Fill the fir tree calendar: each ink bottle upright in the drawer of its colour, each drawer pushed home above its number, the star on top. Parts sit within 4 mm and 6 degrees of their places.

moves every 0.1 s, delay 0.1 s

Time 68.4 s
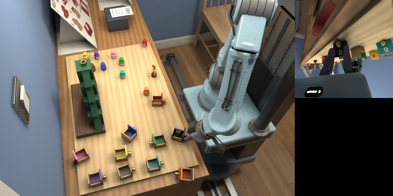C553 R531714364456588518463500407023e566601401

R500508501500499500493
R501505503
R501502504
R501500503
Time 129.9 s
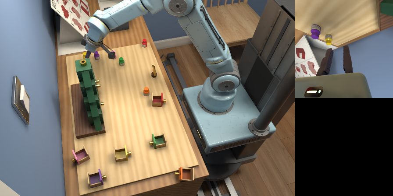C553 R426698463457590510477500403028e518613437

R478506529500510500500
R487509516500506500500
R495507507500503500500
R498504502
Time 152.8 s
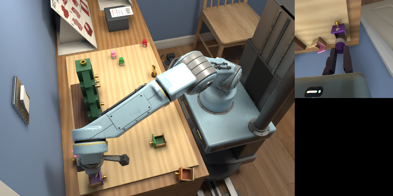C553 R453697325487599496529500404017e527631371

R500500500
hold
R499501501
R498509501500501500500
R497517500500502500500
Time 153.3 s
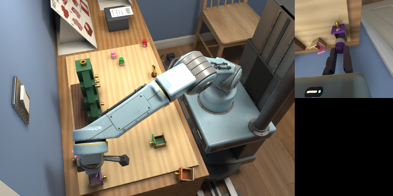C553 R452698325487599496528500404017e527631371

R498525500
R499528500e499509492
R500522500
R501513500
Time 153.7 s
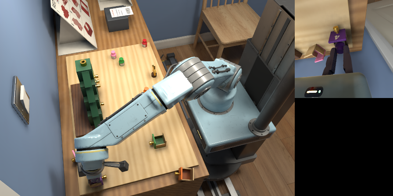C553 R452709325487599496527500404017e526635368

R500504501
R500502500500501500510
R500501500500501500508
R500500500
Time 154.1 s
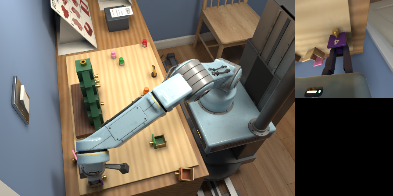C553 R452710325487599496526500404027e526635368

hold
hold
R500498499
R500496498
R500493498500500501500
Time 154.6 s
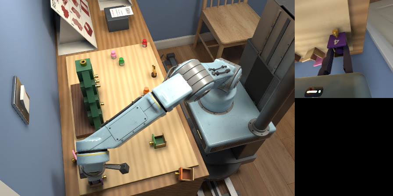C553 R452710325487599496526500404026e526635368

R501491500500500502500
R505490501499501506500
R509492502497502510500
R514497503497502513500
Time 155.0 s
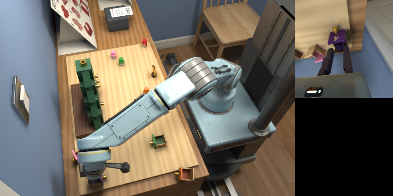C553 R453706325480598495525500403026e532630369

R515502505497502515500
R515505504497502514500
R513505504497502512500
R509504503498502509500
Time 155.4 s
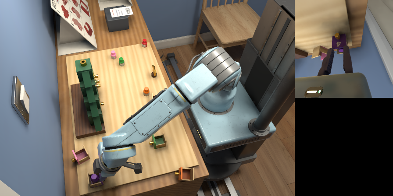C553 R460707327459591491522500402026e544623369

R505502502499501506500
R501502501
R501501500
hold
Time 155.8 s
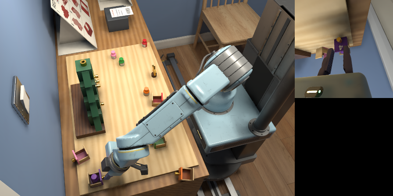C553 R462708327454588490521500402026e548623368

hold
R498504499
R496509499
R496515499
R498517499
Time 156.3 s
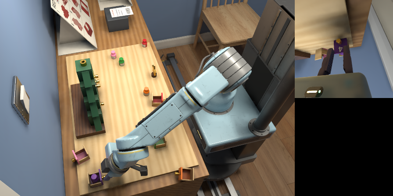C553 R460711327454588491521501402026e546625366

R499514499
R500509500500500500490
R500505503
R499502505
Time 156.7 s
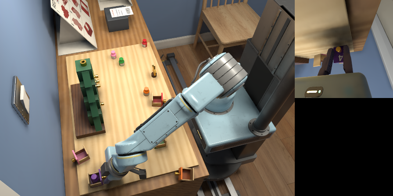C553 R460716327454588491521501402018e545626365

hold
hold
R500500500500500500484
hold
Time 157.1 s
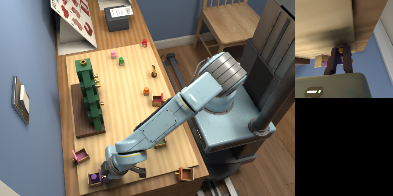C553 R460716328454588490521501402014e544626366

hold
hold
R500499500
R500493501
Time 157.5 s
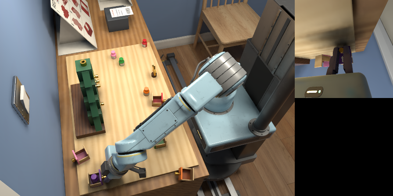C553 R460716328454588491521501402011e544626366

R502485504
R508478515
R513476528
R518479539
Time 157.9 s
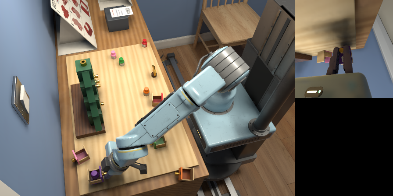C553 R462709333454588490521501402011e548619372

R520485544
R520488548
R518490549
R514491550
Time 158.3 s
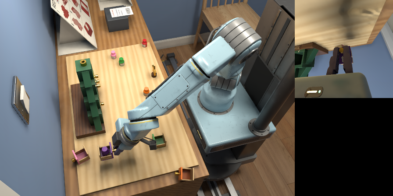C553 R470702352453588490521500402011e555608387

R510491551500501499500
R505490552
R501490551
R496490551500500500500
